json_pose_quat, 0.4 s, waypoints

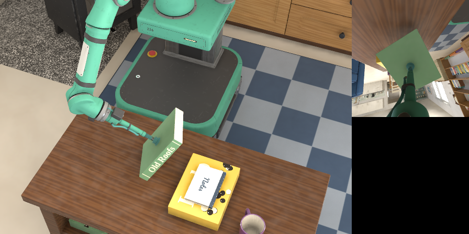R 591 150 135, -16 82 -55, -99 -15 7, 0. Camera 1569 623 1582, -59 -24 -77, -38 93 0
{"arm": {"position": [0.591, 0.150, 0.135], "rotation": [0.285, -0.658, 0.586, 0.378], "gripper": 0.000}}

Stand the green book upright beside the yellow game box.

{"arm": {"position": [0.617, 0.173, 0.140], "rotation": [0.360, -0.503, 0.605, 0.501]}}
